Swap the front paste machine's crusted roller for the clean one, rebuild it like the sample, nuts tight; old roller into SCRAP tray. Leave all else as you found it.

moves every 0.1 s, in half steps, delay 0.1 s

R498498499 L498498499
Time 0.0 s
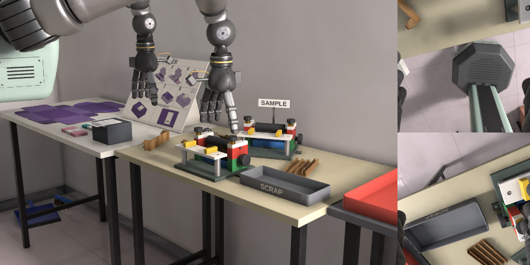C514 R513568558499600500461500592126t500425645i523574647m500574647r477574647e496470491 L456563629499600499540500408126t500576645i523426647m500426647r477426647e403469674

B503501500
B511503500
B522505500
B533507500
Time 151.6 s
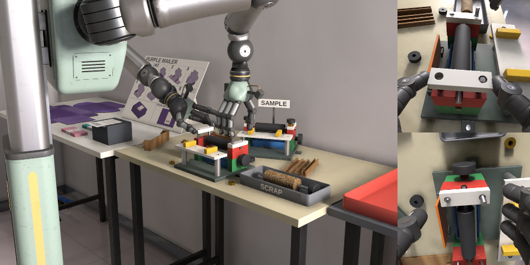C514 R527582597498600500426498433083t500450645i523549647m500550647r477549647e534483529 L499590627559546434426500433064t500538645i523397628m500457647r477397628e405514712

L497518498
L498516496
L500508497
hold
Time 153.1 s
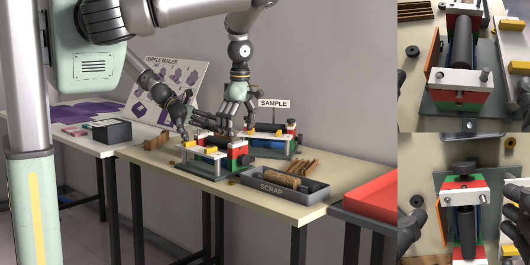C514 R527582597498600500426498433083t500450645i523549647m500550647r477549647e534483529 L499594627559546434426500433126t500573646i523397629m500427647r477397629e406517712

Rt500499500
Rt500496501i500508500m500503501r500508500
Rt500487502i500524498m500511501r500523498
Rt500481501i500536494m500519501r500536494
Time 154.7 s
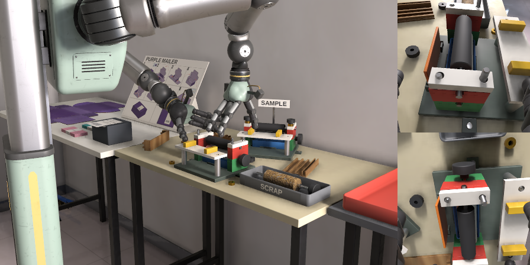C514 R527582597498600500426498433126t500425645i523602629m500574647r477602629e534483529 L499594627560546434426500433126t500576645i523398629m500426647r477397629e401521710

Le483528490
Le484524491
Le486528489
L500498497498500499500e484530488
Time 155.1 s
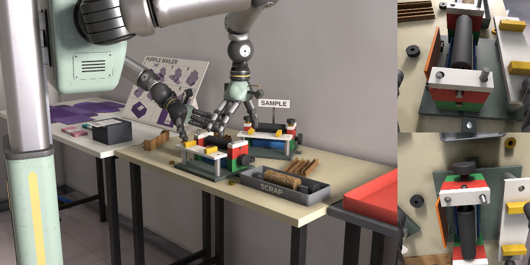C514 R527582597498600500426498433126t500425645i523602629m500574647r477602629e534482529 L499594627560546434426500433126t500576645i523398629m500426647r477397629e397527709

L500498497e485530487
Le483530485
Le485532484
Le485532484
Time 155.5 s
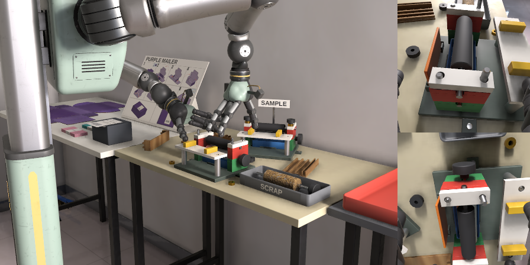C514 R527582597498600500426498433126t500425645i523602629m500574647r477602629e534483529 L499594627560546434426500433126t500576645i523398629m500426647r477397629e393533706

Le484534481
L500498500e485536479
Le485538477
Le485540474
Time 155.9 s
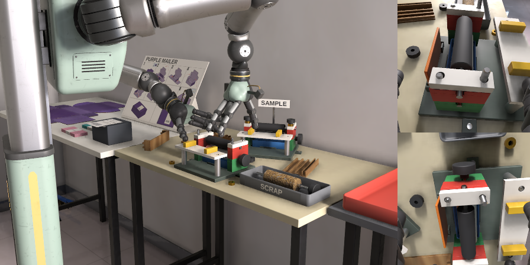C514 R527582597498600500426498433126t500425645i523602629m500574647r477602629e534483529 L499594627560546434426500433126t500576645i523398629m500426647r477397629e389540702

Le485542469
Le488546466
Le489548462
R498498496t500503500m500497500 L498494499t500497500m500503500e493538470
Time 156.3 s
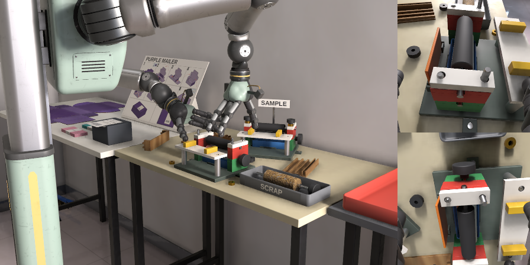C514 R527582597498600500426498433126t500425645i523602629m500574647r477602629e534483529 L499594627560545434426500433126t500576645i523398629m500426647r477397629e385549696

R498500493t500507500m500494500 L498482499t500493500m500507500e498514489
R497500488t500510500m500491500 L498470496502500501500t500490500m500510500
R496502485t500511500m500490500 L500462497506502499500t500489499m500510499
R495502484500498500500t500510500m500489500 L497460498512506494500t500490499m500510499
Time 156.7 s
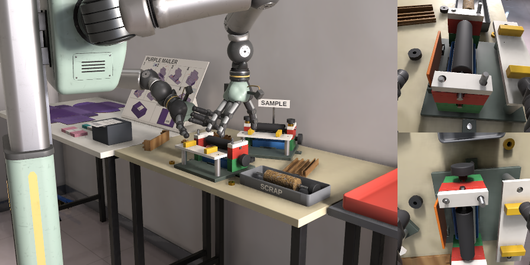C514 R527582596498600500426498433119t500431645i523602629m500568647r477602629e534483528 L499590627559546434426500433119t500569646i523398629m500433647r477398629e384552692

R493502482t500508500m500490500 L495454496524514488500t500492500m500511500
R493502480t500506499m500490499 L492452494536522485500t500494500m500511500
R495504476t500505499m500490499 L486452492541528481500t500495500m500511500
R493506472499498502500t500506500m500489500 L477460491544530480500t500494500m500512499
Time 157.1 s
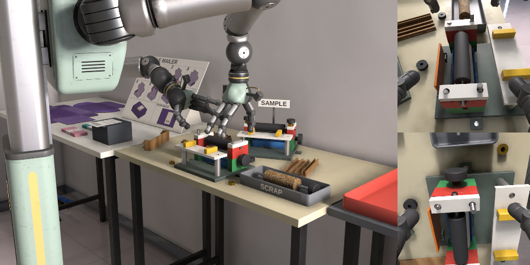C514 R526583593498600500427498432097t500441645i523602629m500555647r477602629e534483525 L498581627557553437420517442096t500559645i523398629m500446647r477398629e387548697

R491506471t500507500m500489496 L467474491544532480500t500493500m500512494
R490504470500498500500t500508500m500488492 L463484490543534482500t500492499m500512489
R490504470t500509500m500489487 L461492489542536484500t500491500m500511486
R491506468500498500500t500509497m500490487 L462496487541538485500t500491497m500510489
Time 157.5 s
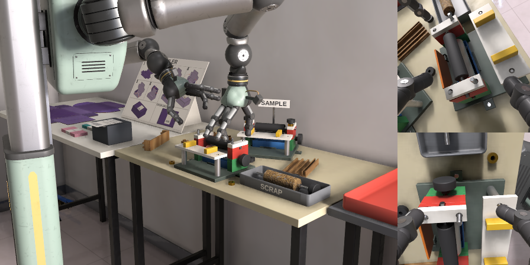C514 R525585587497600499428498431076t500447645i523602629m500541643r477602629e535484520 L492575625551565443414543473074t500553645i523398629m500461641r477398629e392541702

R491508468500496500500t500509494m500490491 L464498488539540484500t500491494m500510494
R493508472t500509491m500490496 L467498491535536486500t500491491m500510498
R493506482498498499500t500509489m500491499 L477498491526528492500t500491488m500506499e534520491
R494504488t500509488m500495500 L486498492515520496500t500490489m500505500e538580451
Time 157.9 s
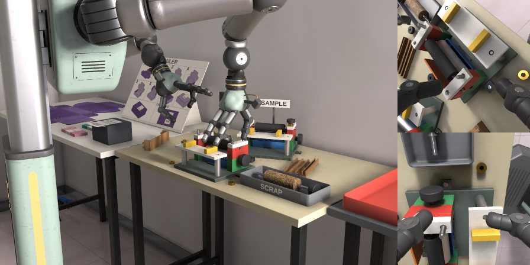C514 R523586581498600499429498430053t500458641i523602629m500528631r477602629e535485515 L484575624544575450418556512051t500542641i523398629m500473631r477398629e397539704

R497504490t500510492m500497500 L491500498508510499500t500490492e527580450
R498506489499498502500t500508495 Lt500491496e512536477
R497504490t500507499 L498500499t500493499
R496500495t500506500 Lt500494500
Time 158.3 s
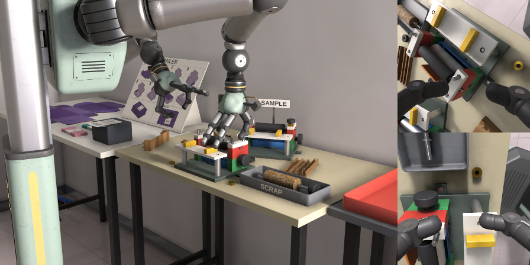C514 R522588578497600498430497429036t500470629i523602629m500523631r477602629e535485514 L482575623541578452421556524034t500530629i523398629m500478631r477398629e402551696

Rt500506500m500498499
Rt500507499i500498502m500494498r500497503 Lt500497500
Rt500501500i500501500m500499500r500501500
Rt500501500i500499501m500497499r500499501
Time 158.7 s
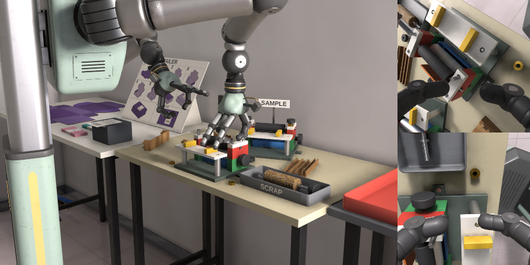C514 R522588578497600498430497429027t500476628i523602629m500521630r477602629e535485514 L482575623541578452421556524029t500525629i523398629m500478631r477398629e402551696

Rt500499501i500501499m500503501r500501499
Le501492506
Rr500503497
hold
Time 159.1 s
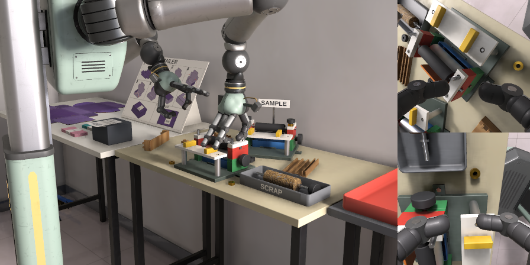C514 R522588578497600498430497429026t500477629i523602629m500521630r477600631e535485514 L482575623541578452421556524028t500524629i523398629m500478631r477398629e402550697

hold
R497520490
R494546481500498500500
R491574471500494500500
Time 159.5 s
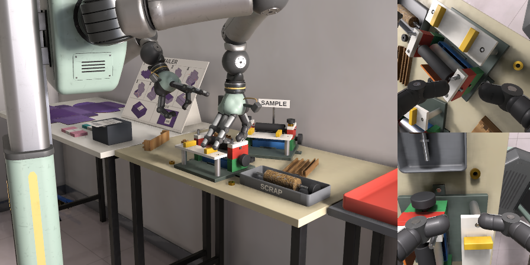C514 R522589577497600498430497429028t500477629i523603629m500522630r477600631e535486513 L482575623541578452421556524028t500524629i523398629m500478631r477398629e402550697

R491586468500492500500e504548495
R492580474500492500500
R493562482
R496534489500498500500
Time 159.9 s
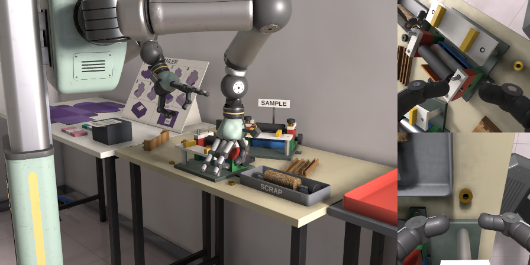C514 R521607572497600497434496425028t500477629i523603629m500522630r477600631e536496512 L482575623541578452421556524028t500524629i523398629m500478631r477398629e402549697

hold
hold
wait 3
R499498502
hold
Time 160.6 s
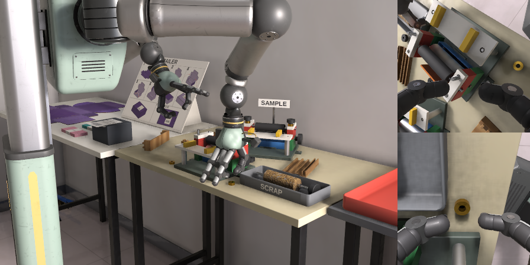C514 R520611571497600497434496425028t500477629i523603629m500522630r477600631e536499512 L482575623540578452421556524028t500524629i523398629m500478631r477398629e402549697

hold
hold
hold
L499498494501504498500e506496505
L501496488501508498500e514494505
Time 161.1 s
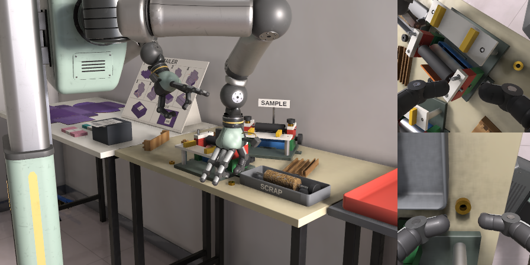C514 R520611571497600497434496425028t500477629i523603629m500522630r477600631e536499512 L482575623540578452421556524028t500524629i523398629m500478631r477398629e402549697

L501494481501510496500e519496501
L503492472502514494500e526498499
L503492465503520492500e536498499
L504490461504526491500e542494501
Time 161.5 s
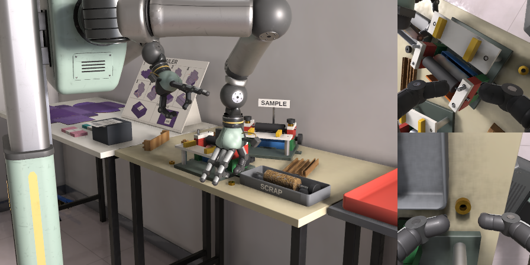C514 R520611571497600497434496425028t500477629i523603629m500522630r477600631e536499512 L483574618538577449426558533028t500524629i523398629m500478631r477398629e406548698

L502490457506530489500e546490502
L500490453506532489500e552486501
L498492452508536489500e556482502
L495494449510540487500e562476501
